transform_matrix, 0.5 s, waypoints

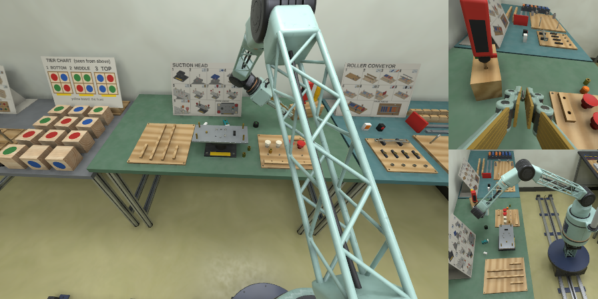R 925 -93 80, -5 -81 -58, -100 6 0, 9. Camera 61 214 673, 69 3 -72, 5 -100 0
matrix: -0.037 -0.998 -0.051 0.925 -0.581 0.063 -0.812 -0.093 0.813 0.000 -0.582 0.080; gripper: 0.009

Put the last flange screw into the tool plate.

matrix: 0.207 -0.958 -0.197 0.886 -0.740 -0.022 -0.673 -0.021 0.640 0.284 -0.714 0.169; gripper: 0.000
